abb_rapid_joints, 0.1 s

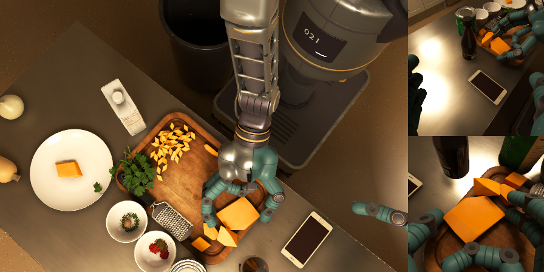R joints -21 61 -7 121 -1 -39 69, 695 130 44, 60 37 -71, 56 -82 4, 118, tips 0 -77 231, 37 69 235, 0 69 236, -37 -35 156. L joints 44 30 -5 111 59 55 -58, 612 419 214, 53 -64 -55, -77 -64 1, 202, tips 0 120 232, 37 -117 234, 0 -117 234, -37 -117 234. Torso joints 244. Camera 802 92 1109, -19 -15 -97, -63 77 1
T_ROB_R: MoveAbsJ [-21.4,61.3,-7.4,120.9,-0.8,-39.3,68.6], vmax, fine, tool0;
T_ROB_R: g_MoveTo 118.3;
T_ROB_R: Set_thumb [0.0,-77.3,231.1];
T_ROB_R: Set_index [36.8,69.2,235.1];
T_ROB_R: Set_middle [0.0,69.4,236.2];
T_ROB_R: Set_ring [-36.8,-34.6,156.1];
T_ROB_L: MoveAbsJ [44.4,29.9,-4.8,110.6,59.1,54.9,-57.6], vmax, fine, tool0;
T_ROB_L: g_MoveTo 201.7;
T_ROB_L: Set_thumb [0.0,119.6,231.8];
T_ROB_L: Set_index [36.8,-116.9,234.5];
T_ROB_L: Set_middle [0.0,-116.9,234.5];
T_ROB_L: Set_ring [-36.8,-116.9,234.5];
Set_torso [243.7];

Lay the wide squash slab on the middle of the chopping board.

T_ROB_R: MoveAbsJ [-21.2,61.3,-7.2,120.8,-1.1,-39.1,68.7], vmax, fine, tool0;
T_ROB_R: g_MoveTo 103.3;
T_ROB_R: Set_thumb [0.0,-71.2,231.6];
T_ROB_R: Set_index [36.9,69.4,235.1];
T_ROB_R: Set_middle [0.0,58.4,236.2];
T_ROB_R: Set_ring [-36.9,-34.4,156.1];
